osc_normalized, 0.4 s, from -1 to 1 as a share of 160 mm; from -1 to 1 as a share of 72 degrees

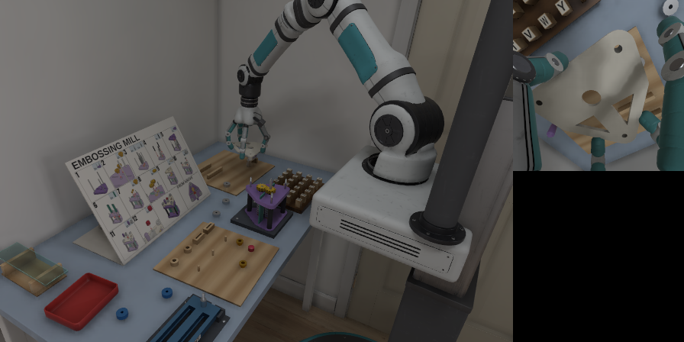R 603 -206 158, -1 1 -100, 100 10 -1, 101, tips 0 -61 146, 90 -29 145, 34 46 147, -34 46 147, -92 -30 144. Base. Camera -65 792 686, 47 -75 -46, -83 -55 5

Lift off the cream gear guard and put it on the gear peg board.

[0.201, -0.171, -0.460, 0.000, 0.000, 0.000, -0.09, 0.000, 0.000, 0.000, 0.000, 0.000, 0.000, 0.000, 0.000, 0.000, 0.000, 0.000, 0.000, 0.009, 0.004, 0.003, 0.000, 0.000, 0.000]
